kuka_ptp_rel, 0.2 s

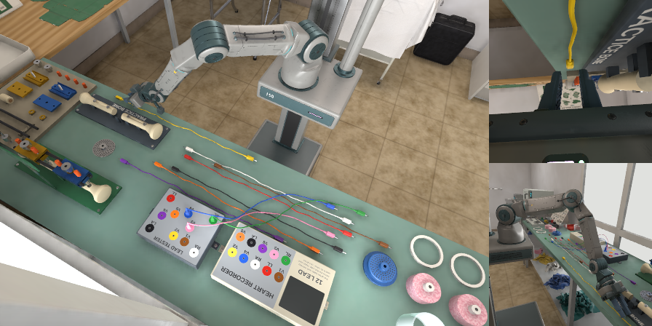R joints 32 70 -27 88 -136 22 4, 425 -615 41, 9 -83 -54, 99 11 0, 22. Torso joints 566. Base. Camera 951 207 958, -46 -21 -86, -49 87 5

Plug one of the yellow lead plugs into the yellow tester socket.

PTP_REL {A1 -1.12, A2 3.64, A3 -4.46, A4 -5.56, A5 7.53, A6 -4.83, A7 -3.35}
GRIP(24.9)
